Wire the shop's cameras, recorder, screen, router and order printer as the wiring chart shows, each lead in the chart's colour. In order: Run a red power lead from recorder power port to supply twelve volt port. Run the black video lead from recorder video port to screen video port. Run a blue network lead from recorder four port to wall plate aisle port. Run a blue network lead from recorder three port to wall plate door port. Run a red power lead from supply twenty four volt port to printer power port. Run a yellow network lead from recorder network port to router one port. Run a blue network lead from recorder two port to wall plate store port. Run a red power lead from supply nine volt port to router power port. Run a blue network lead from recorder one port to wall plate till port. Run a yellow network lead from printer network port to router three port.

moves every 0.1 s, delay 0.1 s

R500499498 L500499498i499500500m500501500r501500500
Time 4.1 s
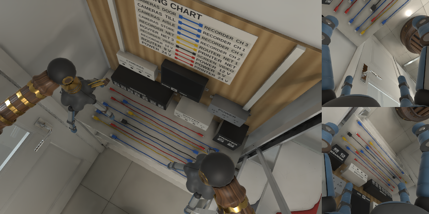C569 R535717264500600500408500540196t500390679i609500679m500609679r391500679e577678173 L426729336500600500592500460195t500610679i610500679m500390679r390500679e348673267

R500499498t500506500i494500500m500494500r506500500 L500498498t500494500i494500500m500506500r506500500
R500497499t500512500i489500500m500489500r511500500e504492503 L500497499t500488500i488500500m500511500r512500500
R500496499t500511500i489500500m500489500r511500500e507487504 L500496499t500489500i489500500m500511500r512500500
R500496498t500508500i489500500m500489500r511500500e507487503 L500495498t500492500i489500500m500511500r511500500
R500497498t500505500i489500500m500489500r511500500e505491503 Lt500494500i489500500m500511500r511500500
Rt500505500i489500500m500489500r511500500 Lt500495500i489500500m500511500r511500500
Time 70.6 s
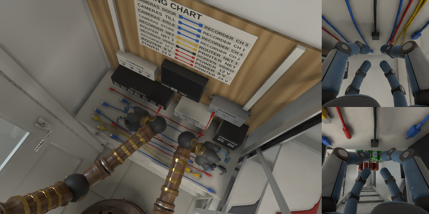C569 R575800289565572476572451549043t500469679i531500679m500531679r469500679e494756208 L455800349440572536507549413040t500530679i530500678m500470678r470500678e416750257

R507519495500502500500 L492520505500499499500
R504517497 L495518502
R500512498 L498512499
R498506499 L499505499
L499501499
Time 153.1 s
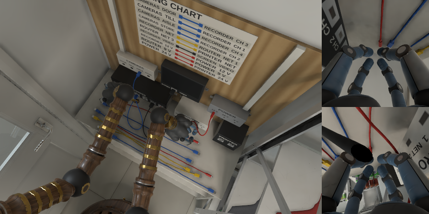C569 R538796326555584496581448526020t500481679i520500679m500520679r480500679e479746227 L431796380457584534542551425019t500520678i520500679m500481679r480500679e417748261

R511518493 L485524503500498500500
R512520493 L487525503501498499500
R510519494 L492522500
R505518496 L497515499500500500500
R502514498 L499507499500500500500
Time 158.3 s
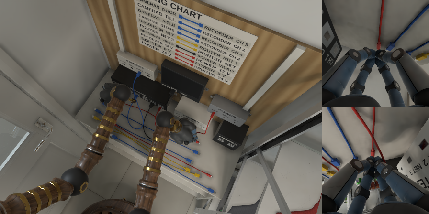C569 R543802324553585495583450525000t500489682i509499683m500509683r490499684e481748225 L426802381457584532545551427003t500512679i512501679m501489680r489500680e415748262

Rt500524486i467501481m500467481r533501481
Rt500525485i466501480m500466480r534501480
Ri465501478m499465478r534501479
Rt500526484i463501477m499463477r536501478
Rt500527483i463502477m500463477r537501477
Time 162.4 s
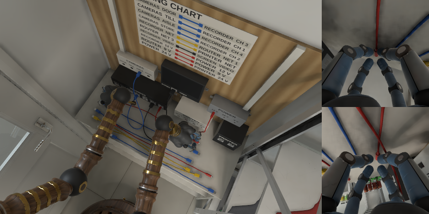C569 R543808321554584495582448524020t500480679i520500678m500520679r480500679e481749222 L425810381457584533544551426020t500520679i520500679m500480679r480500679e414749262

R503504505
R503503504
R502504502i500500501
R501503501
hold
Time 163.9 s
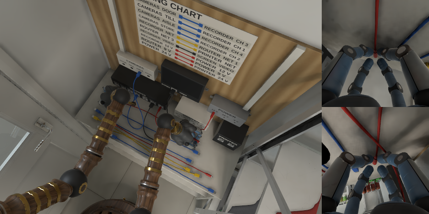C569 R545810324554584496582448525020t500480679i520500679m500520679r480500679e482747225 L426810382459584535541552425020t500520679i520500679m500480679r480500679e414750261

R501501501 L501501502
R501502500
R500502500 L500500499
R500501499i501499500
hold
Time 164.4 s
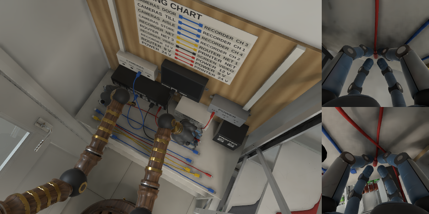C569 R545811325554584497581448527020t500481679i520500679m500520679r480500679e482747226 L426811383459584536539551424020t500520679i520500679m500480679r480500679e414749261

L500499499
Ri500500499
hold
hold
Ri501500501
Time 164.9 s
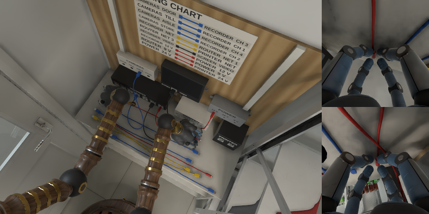C569 R545811325554584497581448527019t500481678i519500678m500520679r480500679e482747225 L426811383459584536539551424020t500520679i520500679m500480679r480500679e414749261

R500498499 L500498499
R500491499 L500491499
R500484498t500497500i503500500m500503500r498500500 L500483498500501501500t500502500i502500500m500498500r498500499
R499483495498500499500t500493500i509500500m500507500r493500500 L500482496499502503500t500507500i507500500m500493500r493500499
R498485491495501498500i507500500 L500486493498502505500r493500500
R497489488492502497500i504500500 L500489490497503507500
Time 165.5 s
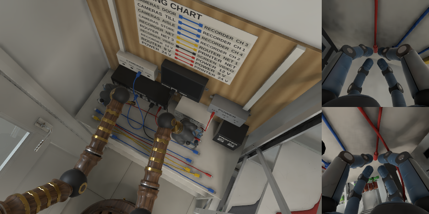C569 R545806324555584496581448528026t500477679i523500679m500522679r478500679e482748225 L426805383458583536537552423024t500522679i522500679m500478679r479500678e414750261

R497493486491502497500 L500493488496504509500
R497494484490502497500m499502500 L500494487496505510500
R497494484489502497500 L501494487496506510500
R497494484489502497500 L500494487497506510500
R497494484490501497500 L500495487497505510500
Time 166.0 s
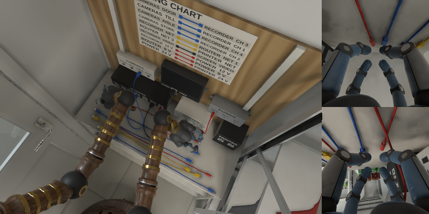C569 R544801317559578481579449534034t500473679i527500679m500527679r473500679e481746227 L426801377448578535521551417033t500526679i527500679m500473679r474500679e414750259

R497494486492501497500 L500495488497504509500
R497496489493501497500m500500501 L501495491498504507500
R499497493 L500497494499503504500
hold
Rm501500500
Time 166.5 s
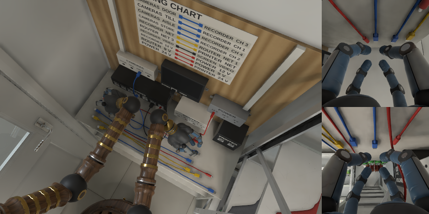C569 R543799310563572469577450540035t500473679i527500679m500527679r473500679e481746228 L426799372441572536507549413033t500526679i527500679m500473679r474500679e414751256

hold
hold
Rm500500499 L500499499
hold
R503505497499501500500 L496504501500499500500
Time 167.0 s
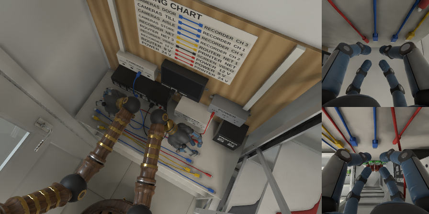C569 R543799310562572469577450540034t500473679i527500679m500527679r473500679e481745228 L426799372441572536507549413033t500526679i527500679m500473679r474500679e414751256

R508512495 L491511505500498500500
R510517494500502501500 L489517506
R508520494 L491519506501499500500
R504518496 L494518503
R501514497500500500500 L497514500
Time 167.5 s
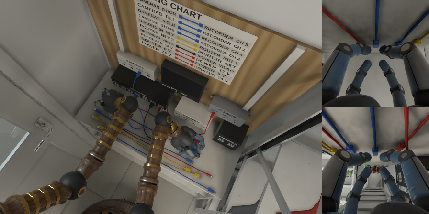C569 R547807308561572467578451538034t500473679i527500679m500527678r473500679e483745229 L422807375439571535509549414033t500526679i527500679m500473679r474500679e413751259

R500507498 L499508498500500499500
hold
R500500499
hold
Lt500501501
Rt500498501i500500501
Rt500499501r501500500 Li499500500m500501500r501500500
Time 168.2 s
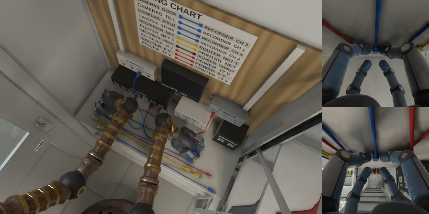C569 R547810308561572467578451539034t500474678i526500679m500527678r473500679e483745229 L421810375440572534509549414033t500526679i527500679m500473679r474500679e413751259

R500501499t500505500i494500500m500494500r507500500 L500500499t500496500i495500500m500505500r505500500
R500502499t500504500i495500500m500490500r510500500 L500502499
R500503499t500504500i495499500m500493500r505500500 L500503499t500495500i494500500m500506500r505500500
R500503499t500498501i500499500m500495500r505500500 L499503499t500501501i500501500m500506500r505500500
R500504498t500501499i496499498m500497498r504500498 L499503499t500501500i498501499m500502499r502500499
R501505498t500505498i490498495m500492495r510500495 L499504500t500498498i492502496m500506496r506500496
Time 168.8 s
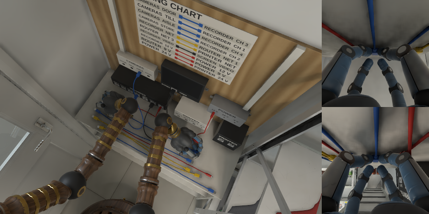C569 R547811308561572467578451538020t500480678i522502679m500519679r481500679e483744230 L422811374440572535509549414021t500520678i522498679m500480679r479500679e413751259

Rt500508497i485497493m500487493r514500492 L499504500t500494497i487503493m500510493r510500493
R501503499t500507497i485496493 Lt500493497i485504492m500511493r512500493
Lr508500496
Li487505494m499504498
Lr503499499
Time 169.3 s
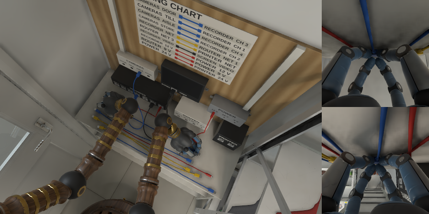C569 R547812308561572467578451539007t500484676i519506678m502510674r491498674e483744230 L422812375440572534509549413007t500517676i519495677m502490673r490501673e413750259

hold
hold
hold
R501498498 L499497499
R500493498 L499493499
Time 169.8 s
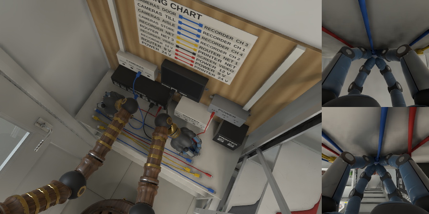C569 R547812308561572467578451539007t500484676i519506678m502510674r491498674e483744230 L422812375440572534509549413007t500517676i519494677m502490673r490501673e413751259

R500489499 L499489499
R499487499 L500487498
R499487498 L500487498
R499488499t500504498i490494495m498498499r503502499 L500488498t500496498i492506496m498500500r500499500
R500492500t500501500i494494498m498503502r498502502 L500491499t500499499i496506498m498496502r496499502
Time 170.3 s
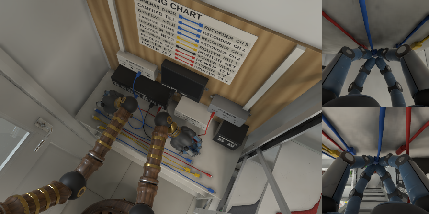C569 R546807308561572467578451539008t500483677i518506678m502510674r491498674e483745229 L422807374440572535509549413008t500518677i518494677m502490673r490501673e413751259

Ri495494498r498502501 Li497506499m499496503r495499503
Lt500498499m499497502r497499502
Ri494495497m499500500r501501500
R499498498t500504498 L500499498i496503498
R496493494e495501499 L498493494
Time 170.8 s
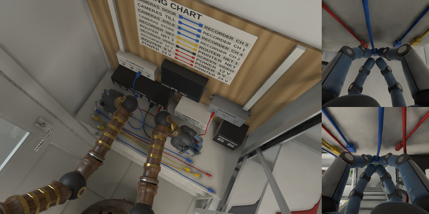C569 R546805308561572467578451539013t500481678i519504678m500513676r488499676e483745229 L422805374440572534509549413014t500520678i520497678m500486676r486500676e413751259

R493485488 L495485487
R489478482501499500500i493496497m500499499r502501499 L492478480500501500500
R485474477500497499500t500505498i492496496m500497499r503501498 L489474475500503501500t500496498i495503497m500501499r501500499
R481472472499493499500t500506497i490496495m499496498r504501497 L487472469500506501500t500495497i493503496m500503498r502500498
R478471468499489499500t500507496i489496494m499495497r505501496 L485471465500509501500t500494497i492503496m500504498r504500498
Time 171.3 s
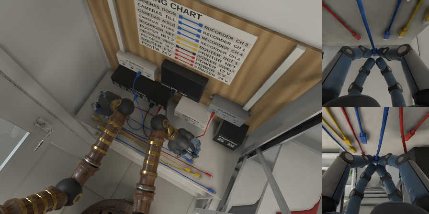C569 R541796301562572469577451540012t500481678i518504678m501512676r490499676e479751220 L419796367441572536507549413014t500520678i520496678m500486675r486500676e407756251

R475469469499486498500t500508496i488495493m499494496r506501496 L485469464500512502500t500493497i491504496m500504498r504500498
R474467472499484498500t500508496i486494493m499493496r507501496 L486467465501514502500t500493496i490504495m500505497r505500497
R474467477499483497500 L488467469502516502500t500493496i489505494r505499497
R474468483498483496500 L490469474502517503500m499504498
R473471491498483497500t500508496 L495475479501517503500t500493497i489506495m499504498
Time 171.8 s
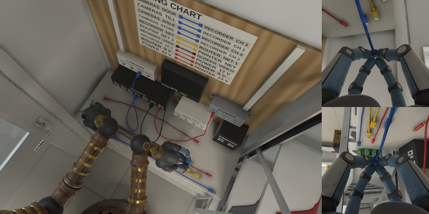C569 R528779287570571488562449560008t500482678i517506678m502510674r492498674e477761195 L412779349451571551485551415008t500517676i518494677m501490673r490501673e387764234

R473475498499483498500 L501483484501518502500
R473479504499482499500 L505489487501518501500
R473482509500482499500 L507494489500518501500
R473484512500482500500 L510497491500518500500
R474485514500482500500t500506497i490493495m498497499r503502499 L511499493500518500500
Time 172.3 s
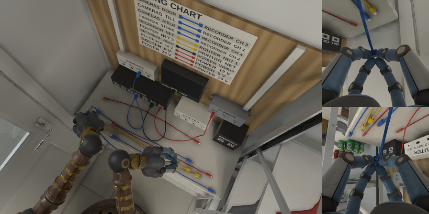C569 R513765287572569513536448578008t500482678i517506678m502510674r492498674e476763186 L414770341470569566455551427007t500517677i518494678m501490673r490502673e371765224

R476486519500482500500 L514499499500518500500
R480486525500482500500 L517500505500518500500
R482486528500482501500 L519500508500518500500
R482487527500481501500t500507496i488493494m499496497r505502497 L518501507500519500500i489508494
R481488524500481500500t500508496i487493493m499494496r506502496 L515503505500519500500e491499500
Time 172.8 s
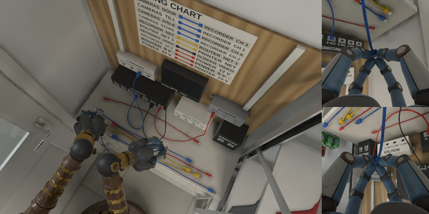C569 R500758300563569536508449586009t500482678i518506678m501510675r491498675e474763188 L423770342494569572433551446007t500517677i518494678m501490673r490502673e365765220

R480490521499481500500 L513505502500518500500
R479492519499482500500 L512507501500518501500
R479494517499482499500 L511509501500519502500
R478497516498481499500i487492493 L513512508500519502500t499492495i490508495
R478499514498482499500 L518515518500518502500
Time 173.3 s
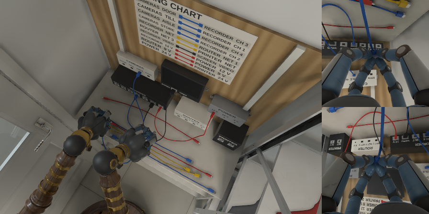C569 R488753313548570553477452584008t500482678i518506678m502510674r492498674e473762192 L431774344518570570417548473007t500517677i518494677m501490673r490502673e360765219

R484501515499484499500 L521518526500515502500
R491502518499487499500 L522519529500512502500
R499502520499491499500 L521519529500509502500
R504503521500495500500 L518519528501505501500
R508504521 L516519526501502500500
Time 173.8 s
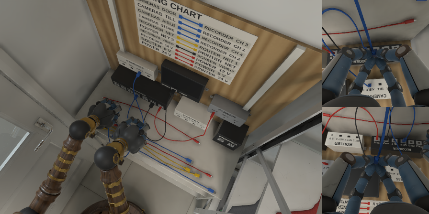C569 R480754324534571562453456577008t500482678i518506678m502510674r492498674e474761195 L443784358532571563410544496007t500517676i518494678m501490673r490502673e372765227

R511503520501499500500 L514520526
R511503517 L513518523
R509503513 L511514519
R506501507m498495497 L507508511
R503500501500500500500t500504498i492491496m498500500r501502500
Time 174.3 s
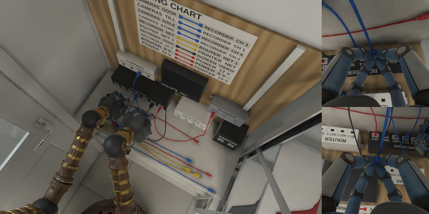C569 R485756336533571563452456576008t500482678i518506678m502510674r492498674e474759202 L451794372534571562410545498007t500517676i518494678m501490673r490502673e384764235

Rt500503498i495492497m498502501r498502501 L500499499t499494497i491509496m499503499r503498499
Lt499496498i495509498m499499501r499498501
Rt500504498 Lt499497498i497509498m499498501r498498501
Lt499498499i497507499m499496502r496499502
hold
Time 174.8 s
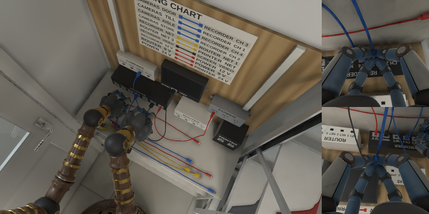C569 R485756336533571562452456576012t500480678i519504678m501512675r489499676e474759203 L451795373533571563410544498010t500518677i520496679m501489674r489501674e385764235

R500499499 Li495504498
L501498500499500499500i493503497m499501500r500499500
L503497504498499498500i493503496r501499499
L505497508497498498500
L506496510496498497500t499495498
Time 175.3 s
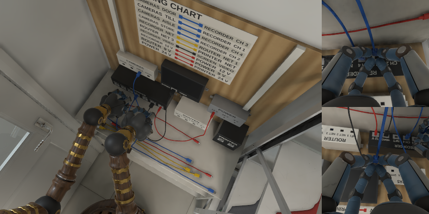C569 R485756336533571562452456576013t500480679i519504678m501512676r489499676e474759203 L452795374534571562411546496012t500519678i520497679m500487676r486500675e387764237

L505496510497498498500
L504498508
L503499506
L503498504
L503498503
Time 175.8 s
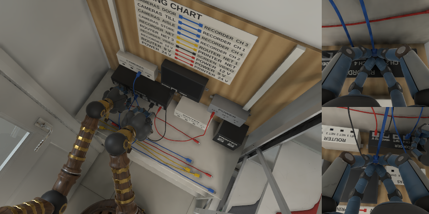C569 R485757336533571562452456576013t500480679i519504678m501512676r489499676e474759203 L454795380534573559413548492011t500518678i520496678m500487675r487500675e393762242

L502499502
Ri494495497 L502499501
Lt499495497m500501499r501500500
L501499500t499494496i492503496m500503498r503500499
Lt499493495i490503495m500505497r505500497
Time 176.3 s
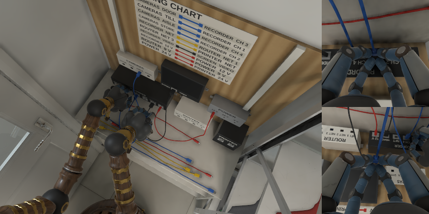C569 R485756336533571562452456576013t500480679i519504678m501512676r489499676e474759203 L455794381534573560413548492011t500518678i520496678m500487675r487500675e394761243

Lt499492496i488504495m500506497r506500497
Lt499492496i487505494m499506497r506499497
Lt499488493i481505490m499511493r512499493
Lt499481488i471506481m499520485r521499485
L501499500t499481487i470506480m498521484
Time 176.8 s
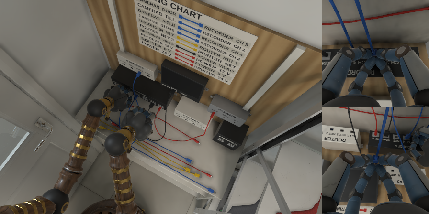C569 R485756336533571562452456576013t500480679i519504678m501512676r489499676e474759203 L455794381534573559413548492006t500516676i519494678m502491673r491502673e394761243

L502499502t499481488r519498486
L502499503t499481488
Lt499481488
hold
Ri494496498
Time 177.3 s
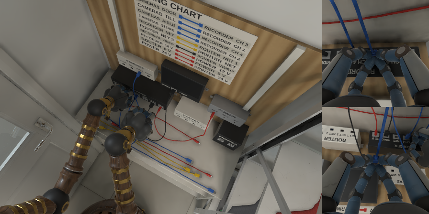C569 R485756336533571562452456576013t500480679i519504678m501512676r489499676e474759203 L455794382534573559413548492004t500515676i518494677m503491673r494502672e395761244

hold
L501500502
L502500503
L503501504
L503501504
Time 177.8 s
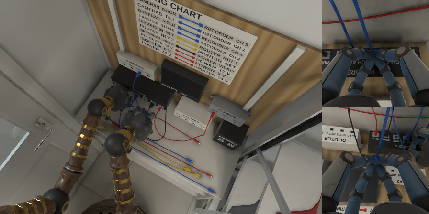C569 R485756336533571562452456576012t500480678i519504679m501512676r489499676e474759203 L456794382534573559413548492004t500515676i518494677m503492672r494502672e395761244

L503501506
L503502507
L504503508t500482489i469506479m497520486
L504504509
L504503509
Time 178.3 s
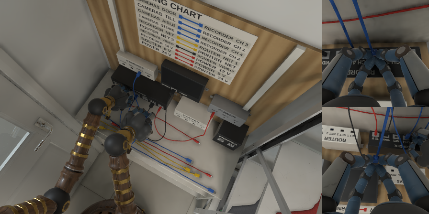C569 R485756336533571563452456576012t500480678i519504679m501512676r489499676e474759203 L456794383534573559412548492004t500516676i518494677m503492672r494502672e396760245

Ri493497497 L504503508
Le508497502
hold
hold
hold
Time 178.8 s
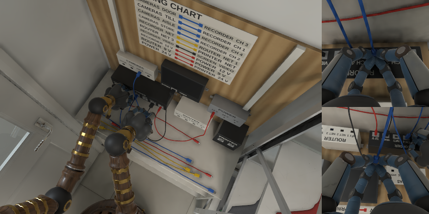C569 R485756336533571562452456576012t500481678i518505679m501512676r489499676e474758203 L456795384535573559412548492004t500516676i518494677m504492672r494503671e398760245

hold
L502502502t500483490i471506481m496517489r515497489
L501502499t500489493i480504488m497512493r510498493
L501502499t500496498i493502497m499504498r504499498
Lt500501500i501500500m501500500r499500500
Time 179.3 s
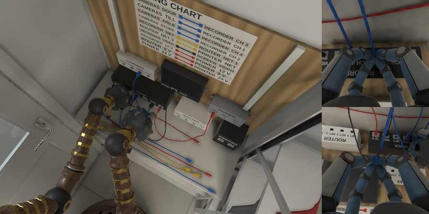C569 R485757336533571562452456576012t500481678i518505679m501512676r489499676e474758203 L456795384535573560413548492005t500517676i518494678m503492672r493503672e397760245

Lt500501500i501500500m500499500
Ri494495497 Lt500502499i501501499m500498499r499500499
Lt500502499i501501499r498500499
Lt500501500r498499500
Lm500499500
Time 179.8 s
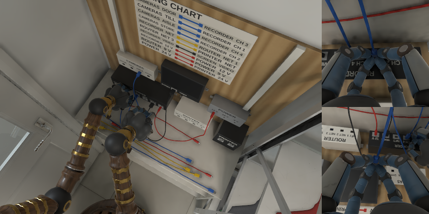C569 R485757336533571562452456576012t500481678i518505679m501512676r489499676e474759203 L456795384534572560413548492011t500520676i521494677m504489672r492503671e397760244

L500499498t500503501i503501500m500496501r493499502
L496494491499499499500t500506502i504503501m498491504r484497506
L490489483t500508502i504504501m497489505r479496508
L483487475500499500500t500503501i503504501m497490505r486498506
L476487470t500501501m498493503r495499503
L469489467500499500500r500500501
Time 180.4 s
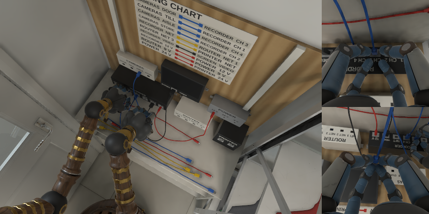C569 R485757336533571562452456576012t500481678i518505679m501512676r489499676e474759203 L452792377534573560413549490029t500527678i525498678m501478677r474500678e391762240

R498499499 L464491466m500497501
R491499504 L462492465500499499500m500498501
R482498509 L462493465
R473497514 L463492465500500500500i501501500
R466497517e486491520 L465492467
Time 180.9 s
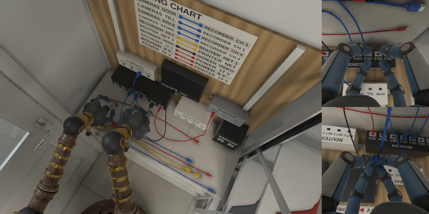C569 R481756338533571562452456576012t500481678i518505679m501512676r489499676e473758205 L433787358533572561414549489033t500527679i526499678m500474679r474500679e368765224

R462497519 L473493480500500500500
R459496520 L482494494
R459496522t500505498i492495496m499498499r502501499 L490495501
R459497522t500504498i493494496m499499500 L495496502500499500500
R459496521t500505497i492494495m499497499r503501498 L497497501
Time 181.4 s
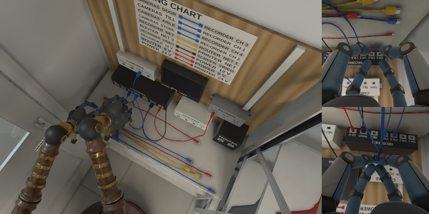C569 R459755350533571562452456576012t500481678i518505679m501512676r489499676e465751217 L420783350533572561414549489034t500527679i527500678m500474679r474500679e356764216

R459495521t500506497i490494495m499496498r504501498 L498498499500500500500
R462496525t500507496i489494494m499495497r505501497
R468498530t500508496i488494493m499494496r506501496
R482499533t500509496i487494493m499493496r507502496 L501500499
R494500534
